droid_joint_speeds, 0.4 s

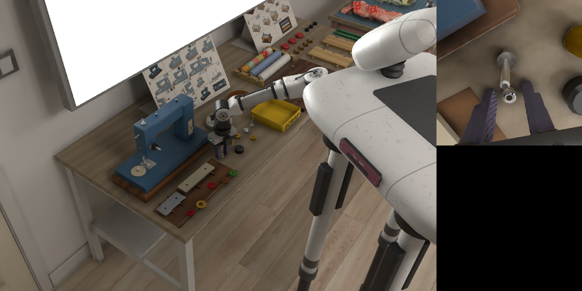R joints 24 90 -111 95 88 -69 -123, 722 196 12, 0 0 -100, 26 -97 0, 29. Torso joints 635. Base. Camera -520 745 1266, 69 -29 -66, -39 -92 0

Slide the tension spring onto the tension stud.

[0.00, 0.00, 0.00, 0.00, 0.00, 0.00, 0.00, 0.81, 0.000, 0.000, 0.000, 0.000]
